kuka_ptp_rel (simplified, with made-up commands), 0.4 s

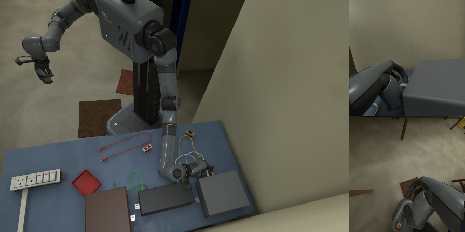R joints 12 49 -27 132 50 -110 148, 437 -194 169, 7 56 -83, -6 -82 -56, 6, tips 17 30 108, 25 62 109, 6 44 75, -13 40 67. L joints 5 24 27 53 -42 -100 151, 212 712 42, -30 59 -75, 92 -5 -40, 0, tips 12 -39 105, 25 -56 108, 6 -45 63, -14 -43 57. Torso joints 723. Base. Camera 659 652 1049, -50 -24 -83, -62 77 15

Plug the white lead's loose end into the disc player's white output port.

R: PTP_REL {A1 0.11, A2 -0.05, A3 -0.06, A4 -0.14, A5 0.01, A6 0.00, A7 -0.02}
R: GRIP(6.0)
L: PTP_REL {A1 2.37, A2 1.17, A3 0.52, A4 -3.06, A5 0.91, A6 -1.60, A7 -1.59}
